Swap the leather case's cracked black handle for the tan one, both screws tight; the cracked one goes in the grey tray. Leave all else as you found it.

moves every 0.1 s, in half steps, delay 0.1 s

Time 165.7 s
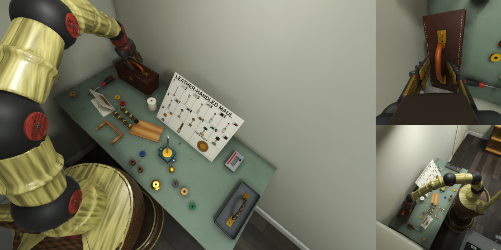C560 R443682454514593535448537423052e432560340

R496474490499498501500
R489460486497492500500
R479454485493480499500
R465458485486466497500
R452470492479450496500
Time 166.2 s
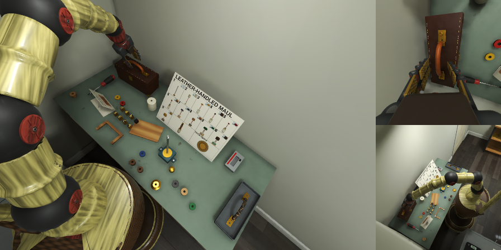C560 R440675451511594533456535417052e431554337

R441488498475436497500
R436506499473426499500
R438518498472422500500
R442522496473420502500
R445524496476420504500
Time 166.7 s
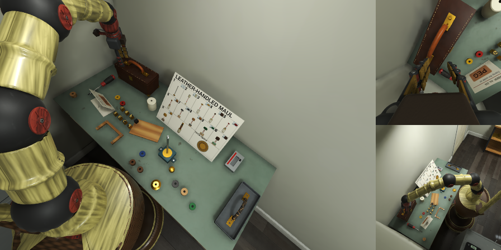C560 R425675451500599514511514402052e428561346

R443528498477420509500
R441532498479422510500
R432542498482430510500
R426552498485444510500
R426564498489460509500
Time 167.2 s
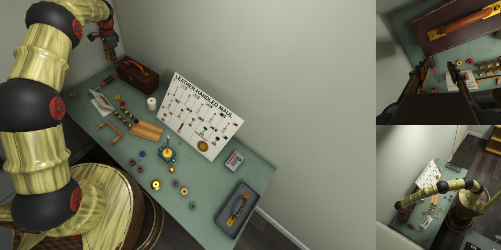C560 R409684451491599492569500428052e422578359

R435572498494476506500
R452570498
R469560497501498501500
R486542497501500501500
R494526497
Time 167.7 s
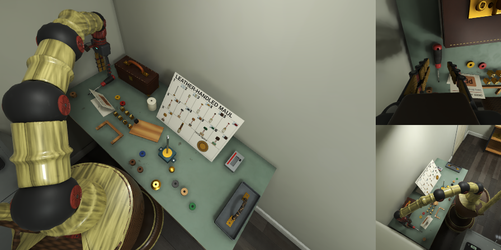C560 R396701451490598486579499439052e416592364

R501510499
R503502497
hold
hold
hold
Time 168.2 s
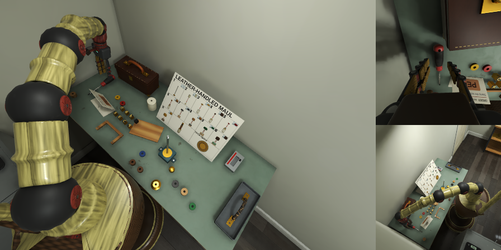C560 R395704451490598486579500439052e416594364

hold
R501502496
R503510497
R504520496
R506526497500502500500
R504532496
R503534497501502501500
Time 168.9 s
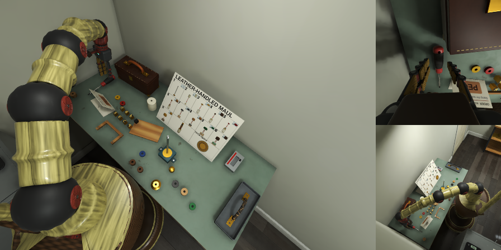C560 R396709451490598486579499439052e416598365

R503528497
R503522497
R501514496
R500506497
R500500497
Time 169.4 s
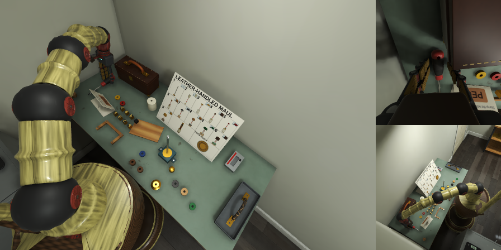C560 R396716451489598486579500438052e417601366

hold
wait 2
R503496497500500500460
R503496497500500500460
R501496496500500500460
hold
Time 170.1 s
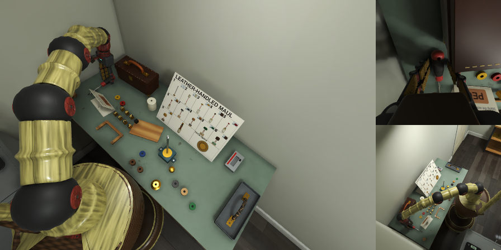C560 R396717451489598486579500438052e417602366

R501494496500500500460
R501494499500500500460
R501496499500500500466
Re499528501
hold
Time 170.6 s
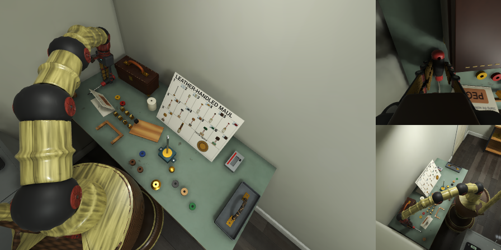C560 R396717451489598486579500438032e416602366

hold
R501492496
R501486496
R501472496501500501500
R501456496503498503500
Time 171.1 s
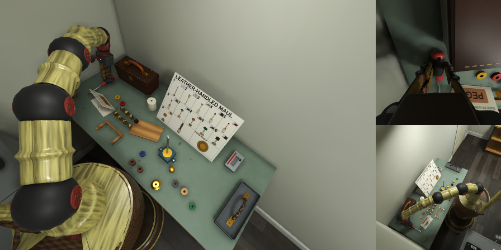C560 R396716451489598486579500438032e417600365

R501434499507492507500
R503414503513484513500
R504396507523476520500
R509390508531468525500
R510388513537464528500
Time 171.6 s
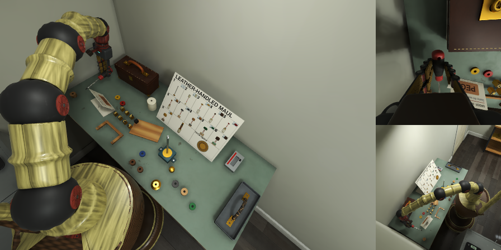C560 R396697453480598497585515450032e421580358

R510394518543460528500
R512402523545460525500
R516410524550462521500
R519412527554464519500
R524416527555464518500
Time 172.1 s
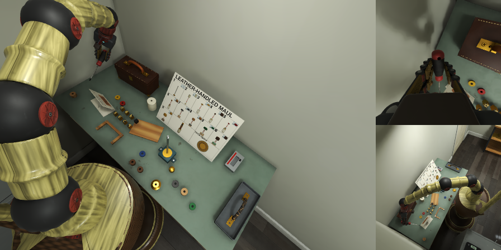C560 R399673458457587523589545493032e431564345

R529416528557466514500
R531420528559468511500
R536422529562472508500
R543424525565474505500
R553424521565478502500
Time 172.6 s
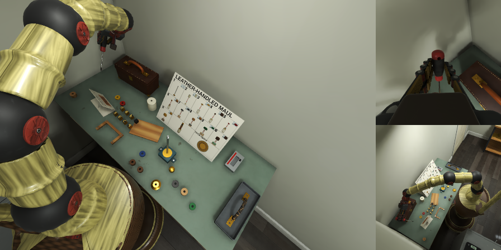C560 R406653466439564548579545541032e439563337

R564426512565480499500
R572438498565484497500
R576456482562488497500
R569480472554492497500
R555502470541494498500
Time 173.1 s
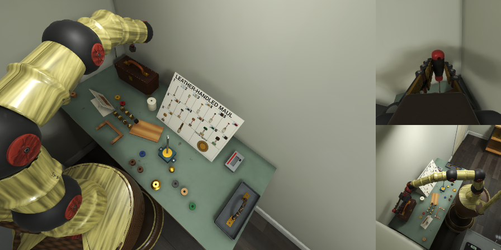C560 R423639467432533565572512568032e448569328

R535520476527496498500
R517528486513498498500
R507526493
R501516496
R501506496
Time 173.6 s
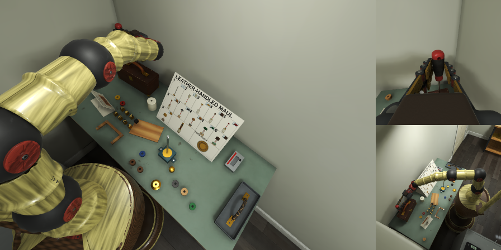C560 R429645463431524568570500571032e451575328

hold
hold
R500496497501500501500
hold
hold
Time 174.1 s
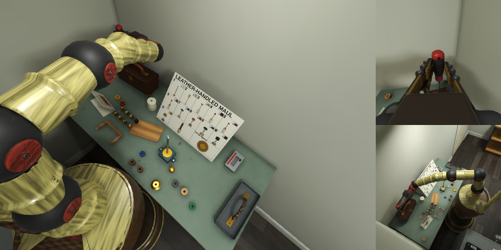C560 R429645463431523568570500571032e451576328

hold
R500510497500500500507
R499520499
R499522499
R500510497
R501506496
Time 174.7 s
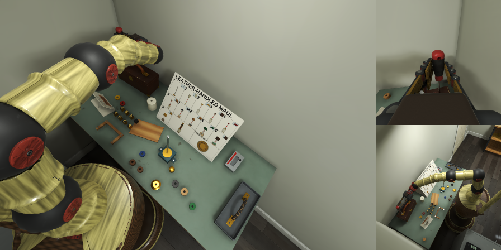C560 R429649463431523568570500571032e451578329

R501504496
R501504496
R500502497499500499500
R500502497494500494500
R500500497486500486500
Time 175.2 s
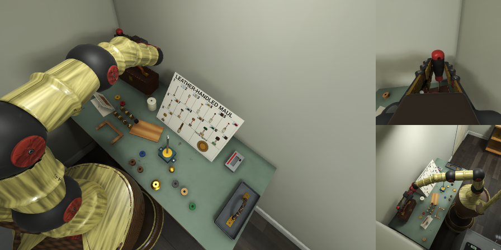C560 R429650463431524568570500571032e451578329

R500498497477500478500
R499498496470500471500
R499498499469500466500
R497496500467500465500
R497496500469500466500
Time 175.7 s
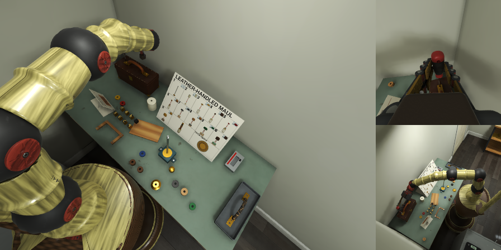C560 R428650463438549561570500571032e448568330

R497496500469500466500
R499496499469500466500
R497494497467500465500
R496496499467500465500
R497496500467500465500
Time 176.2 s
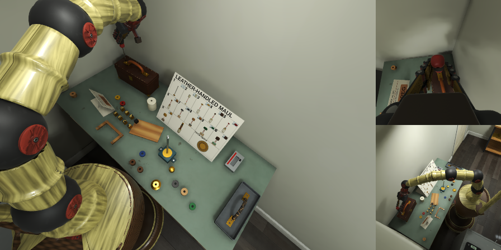C560 R428649464460583539570500571032e441558338

R497498500469500466500
R497498500469500466500
R499500499467500465500
R497500500466500466500
R497502500471500472500
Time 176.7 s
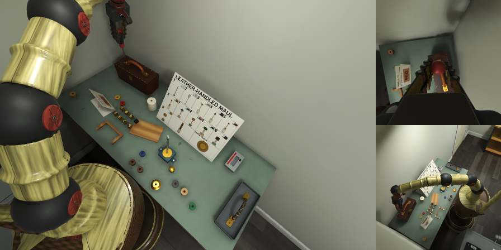C560 R427648465487598513570500571032e432567353

R499502499477500478500
R503502494489500486500
R501502493
Re497536514
hold
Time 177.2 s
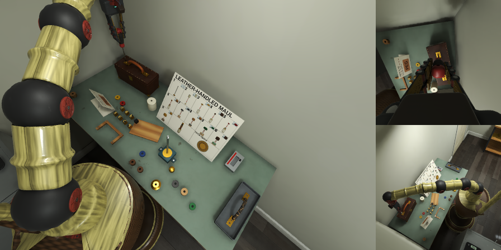C560 R426648466500600501571499571031e428575359

hold
hold
R500502494499498501490
hold
hold
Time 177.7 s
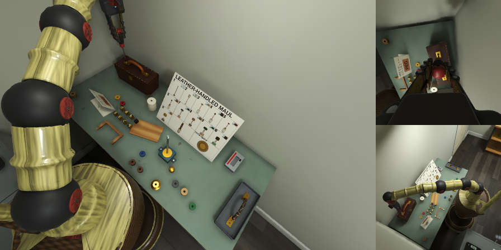C560 R426648466501600500571499571031e428576360

hold
hold
hold
hold
hold
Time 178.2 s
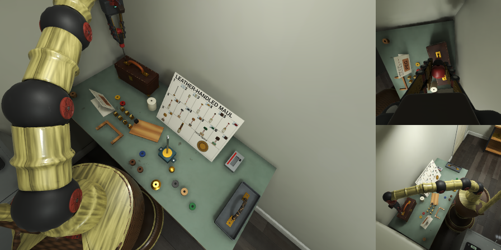C560 R426648466501600500570499571031e428576360

R500500494499506501500
R500496494499518501500
R501490493499520501500
R501482493
R500478492
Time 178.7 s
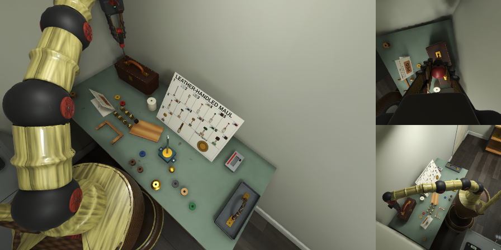C560 R426648466501600500577500563031e428576360

R500480494
R500488494501478501500
R501492496501438501500e500526511
R501494496503406500500
R503496494501394499500
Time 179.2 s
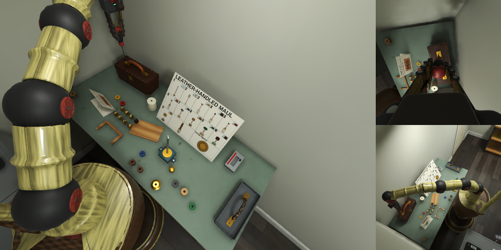C560 R426645466500600500558500582031e428576359

R501494496501394499500
R501496496500394500500
R501496496501394501500
R503496494501392501500
R503496494501414501500
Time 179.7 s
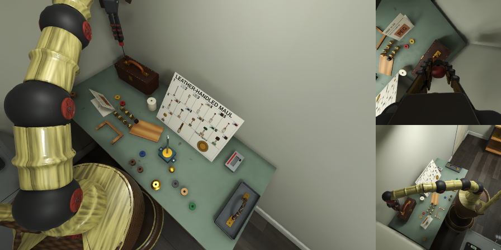C560 R426645466500600500469500595031e428575359

R503494494500456500500
R501496496500488500500
hold
R500496494
hold
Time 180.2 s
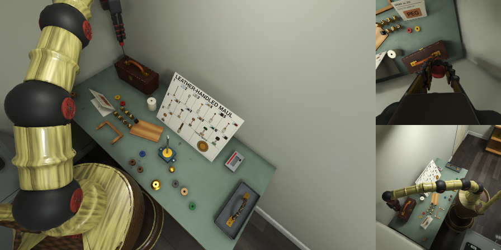C560 R426645466500600500443500582031e428575359

hold
hold
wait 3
R501496493
hold
R503496494500498500500
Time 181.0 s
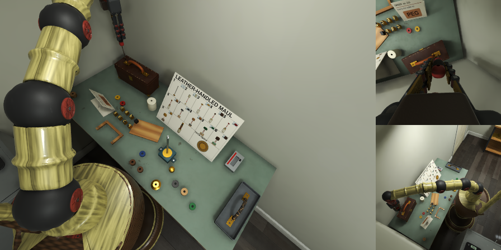C560 R426645466500600500443500582031e428574359

hold
hold
hold
R501500493
R503506491
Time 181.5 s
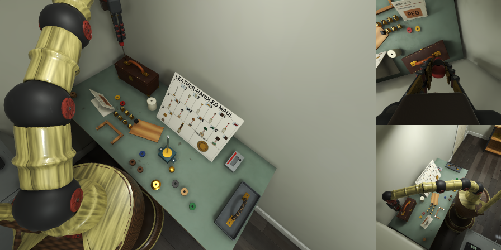C560 R426646465500600500442500581031e428574359

R503510491
R503510494500508500500
R501508496500548500500
R500506497500590500500
R503504497500614500500
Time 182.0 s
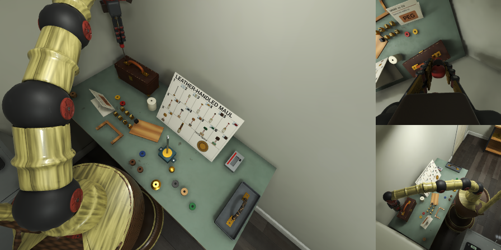C560 R426648465500600500469500595031e429574359

R503504497499620499500
R504504499497622500500
R504502499497622500500
R504502496500622500500
R503502494500620500500
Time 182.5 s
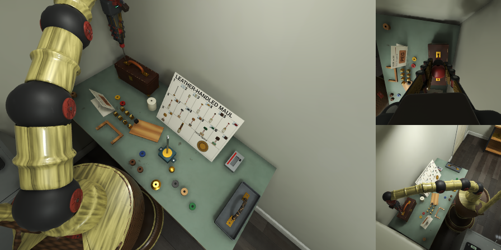C560 R427648466500600500568500574031e429575360

R503502494500620500500
R504502496499620499500
R504502496497622500500
R506502494500622500500
R504502493500622500500
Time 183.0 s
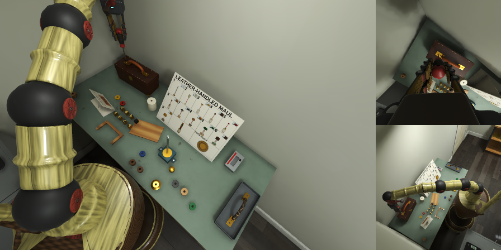C560 R427648466500600500597500478031e429575360

R504502493500620500500
R504502493499620499500
R503502491499620499500
R503502491499622499500
R503502491500622500500
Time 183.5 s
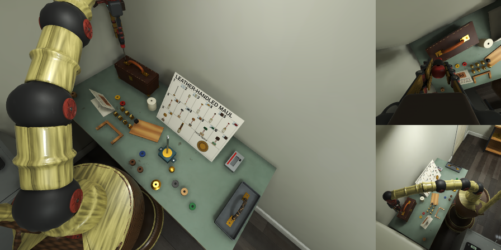C560 R428648465500600500529500404031e429573359

R501502493500620500500
R500502492499620499500
R499502493499620499500
R499502493499622499500
R500502494499622499500
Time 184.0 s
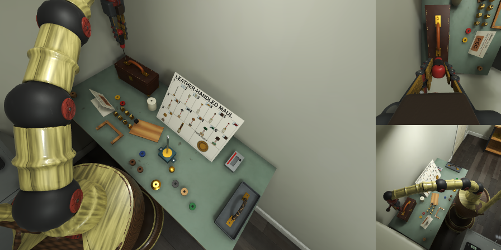C560 R427648465500600500431500428031e429572359

R500500494499612499500
R500492494500564500500
R501486493500506500500
R503482494501444499500
R504484496501406499500
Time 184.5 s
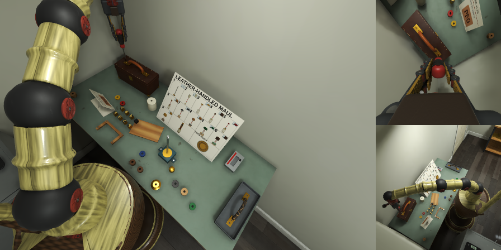C560 R427647465500600500411500455031e429571358

R503490497500386500500
R503496497500382500500
R501496499501382501500
R503496497501382501500
R503494497501382501500
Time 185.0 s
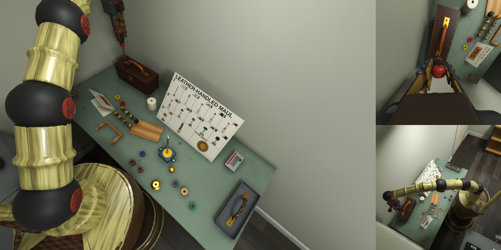C560 R428647465500600500481500402031e429571359

R503496497500382500500
R501496499500382500500
R500498497500382500500
R500496497501382501500
R500494497503382500500
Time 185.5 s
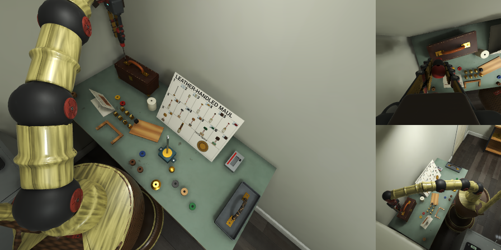C560 R427647466500600500581500441031e429572359

R501494496503382500500
R499496496500380500500
R499496496500380500500
R499496496500382500500
R500498494501382501500
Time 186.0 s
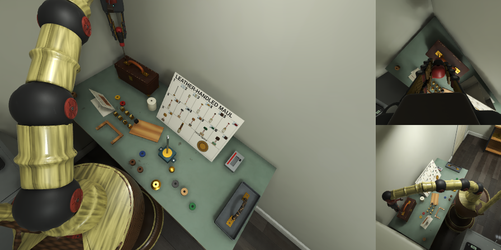C560 R427646466500600500592500540031e429572360

R499496493501382501500
R501496493503382500500
R501496493503382500500
R501496493501382499500
R500494494500382500500
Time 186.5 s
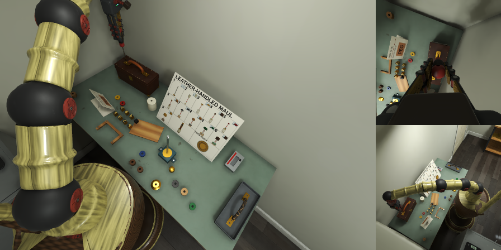C560 R427647465500600500513500599031e429571359

R500496494500380500500
R501496493501388501500
R503496491501428501500
R503494494501470501500
hold
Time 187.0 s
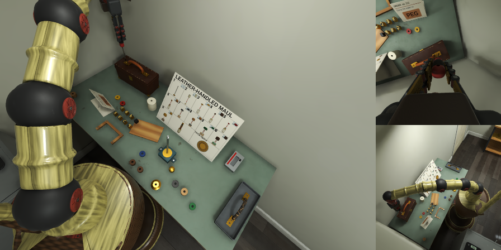C560 R427646465500600500443500582031e429570359

hold
hold
hold
hold
R501502493
R500510494500508500500
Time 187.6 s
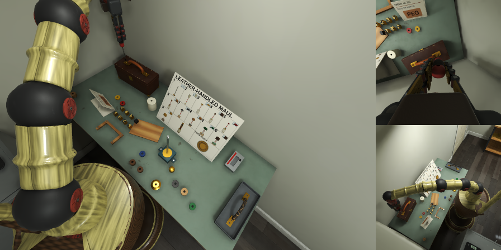C560 R427647465500600500442500582031e429570359

R501510496500546500500
R501504499500590500500
R501502499499614499500
R501500499499620499500
R503500497499620499500
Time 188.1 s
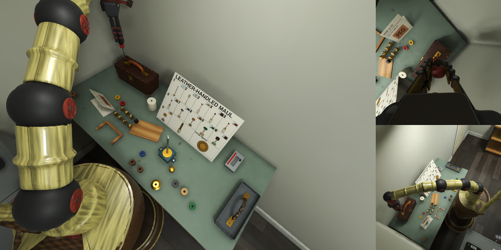C560 R426648465500600500511500599031e428571359

R504500496500620500500
R506500497500620500500
R506500497499622501500
R504500496499622501500
R504500496499620499500
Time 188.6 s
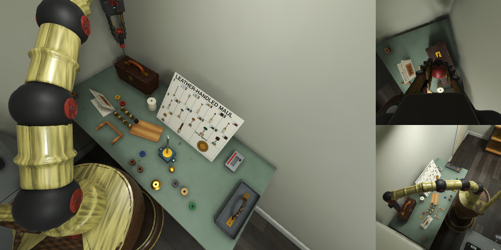C560 R427648466500600500592500539031e429572360

R504500493499620499500
R504500493500620500500
R504500493500622500500
R504500493499622501500
R503500494499620501500
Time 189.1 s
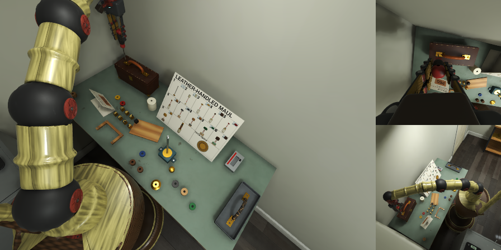C560 R428648466500600500579500439031e429571359

R501500493500620500500
R500500492500620500500
R501500493500620500500
R501500493499620501500
R501500493499622501500
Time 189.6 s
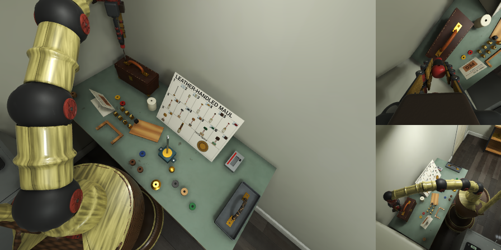C560 R428649465500600500487500401031e429570359

R499502493500622500500
R499502493500620500500
R499502496499620499500
R499500496500612500500
R501492496500564500500
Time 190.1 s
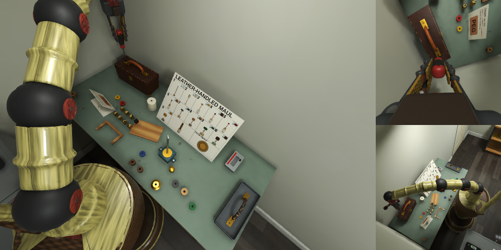C560 R427649465500600500412500453031e429570359

R503484494500506500500
R504480496500446500500
R504482496501406499500
R501492496501384501500
R501496496501382501500
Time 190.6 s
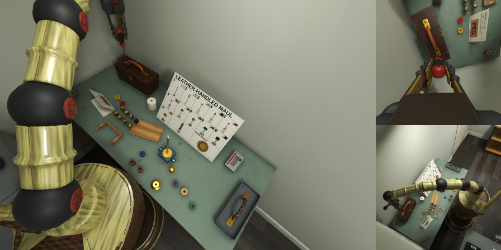C560 R427646465500600500435500424031e429569358

R503496497500382500500
R504494499501382499500
R501496499500382500500
R501496499501382501500
R501496499501382501500
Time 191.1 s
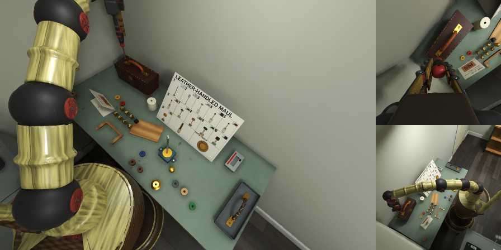C560 R428646465500600500521500402031e429569359

R503496497500382500500
R500496497500382500500
R500496497500382500500
R499496496503382500500
R499496496503380500500
